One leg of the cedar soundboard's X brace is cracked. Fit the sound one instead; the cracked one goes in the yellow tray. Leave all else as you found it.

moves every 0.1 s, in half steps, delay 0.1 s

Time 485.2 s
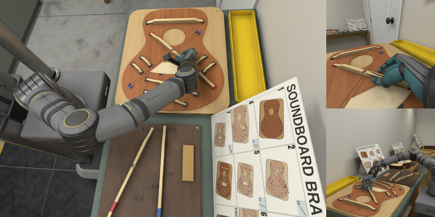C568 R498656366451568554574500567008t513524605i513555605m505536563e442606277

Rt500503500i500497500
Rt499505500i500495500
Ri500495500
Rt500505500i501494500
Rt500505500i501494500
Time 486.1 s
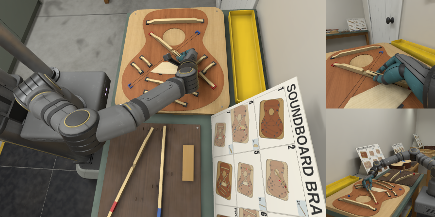C568 R498656366451568554574500567000t512530605i513548607m505537563e442606277

R500492498m500500498
R500482498
R500470498
R500464500
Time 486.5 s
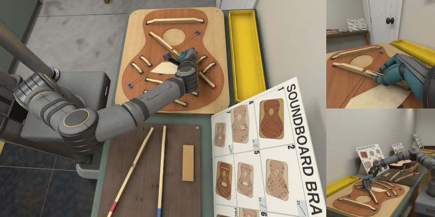C568 R498655366451568554574500567001t512529605i513548606m505537561e442605277

R500466500e494488499
R500472500
R500484498
hold
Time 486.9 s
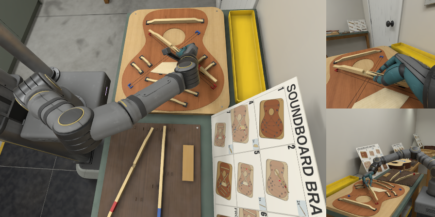C568 R498649366451568554574500567001t512529605i513548606m505537560e441603277

hold
hold
R512500499500504500500
R526498499500510498500
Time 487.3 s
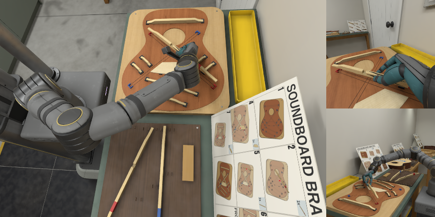C568 R498648366451568554574500567001t512529605i513548606m505537560e440602277

R544496500502518498500
R560496500502526496500
R578498500504534496500
R595500501503540494500
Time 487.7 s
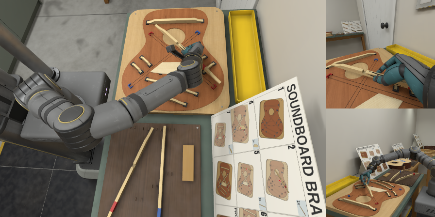C568 R504647366457568559580499560001t512529605i513548606m505537560e441602278

R604500500503546494500
R608502499503548494500
R611500501503548492500
R611502501503548492500
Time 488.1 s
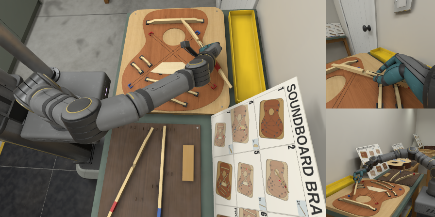C568 R522647366475568568592495539001t512529605i513548606m505537560e445602284

R611500503501548492500
R611502501501548492500
R607502502499548492500
R601502502499546492500
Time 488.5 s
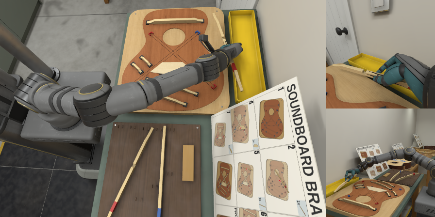C568 R542647367497568573599491512001t512529605i513548606m505537560e449603294

R585502504499540492500
R569506503499532492500
R542516502
R522524500500510496500
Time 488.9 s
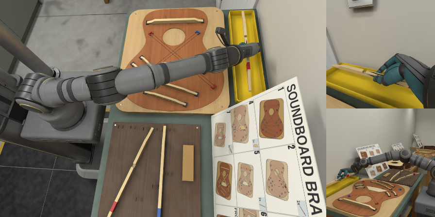C568 R559647367517568571598487488001t512529605i513548606m505537560e453605308

R506522499
hold
R500506498
hold
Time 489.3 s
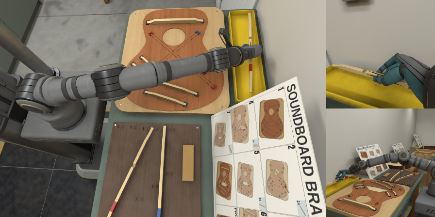C568 R562650368522568570598486484001t512529605i513548606m505537560e454608311

hold
R500514498
R500528498502502500500
R500542498
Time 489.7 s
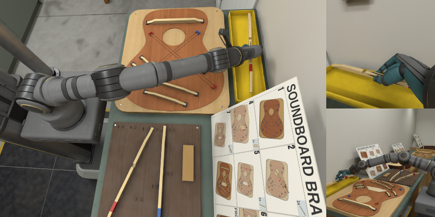C568 R562651368522568570598486484001t512529605i513548606m505537560e454609311

R500546498
R498540498
R500530498t501502499i500499499
R500518498t500501500i500499500
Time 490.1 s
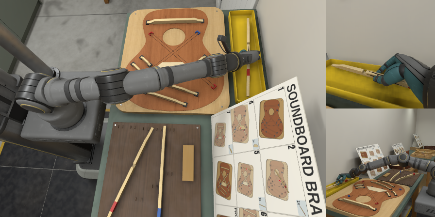C568 R562658367522567571597486483001t512529605i513548606m505537560e455613310

Rt500499500i500501500
Rt500498500i500501500
Rt500498500i500502500
Rt500497500i500503500
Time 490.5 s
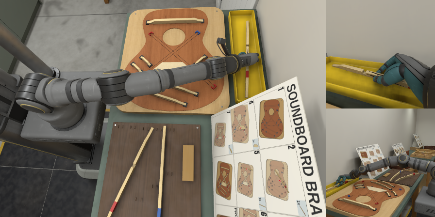C568 R562660367522567571597486483002t512528605i513549606m505537560e455614310

Rt500496500i499506500
Rt500497500m500500501
Ri499503500m500500502
Rt501500500i500501500
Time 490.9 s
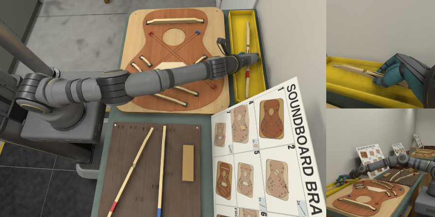C568 R562660367522567571597486483008t512525605i513553606m505537560e455614310

hold
hold
R498486500t500499500i500501500
R498470498t500498500i500502500
R495446494t500497500i500503500
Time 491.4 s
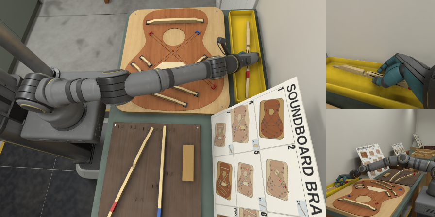C568 R562659367522567571597486483009t513524605i513555606m505537562e455614310

R486434485t500498500i500502500
R466440461500502502500t500498500i500502500
R439458436500504504500
R421480413500504504500
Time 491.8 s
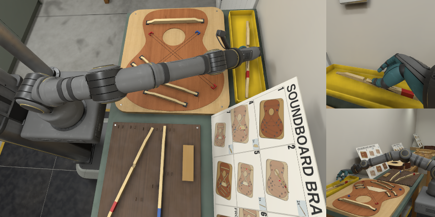C568 R558648364523567570597486482013t513522605i513557606m505537562e452604307

R412492406500504504500
R410500404500504504500
R410502406498504504500
R410502406498504504500
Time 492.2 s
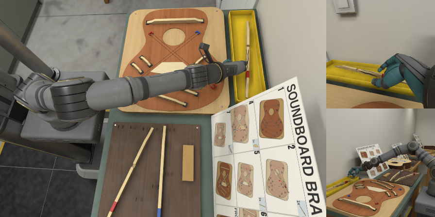C568 R543646348524568570597488478013t512521605i513558606m505537562e442591291

R410502406500502504500
R410502404500502504500
R410502404501504506500
R410502404
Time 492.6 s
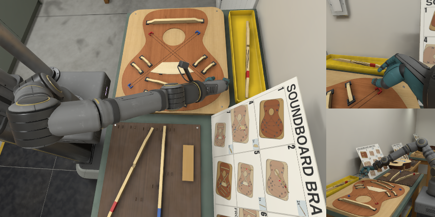C568 R528646331524568569597490476014t512521605i513558606m505537562e428586277

R412502406500504504500
R412502404500504504500
R412500404500504504500
R412502404500504504500
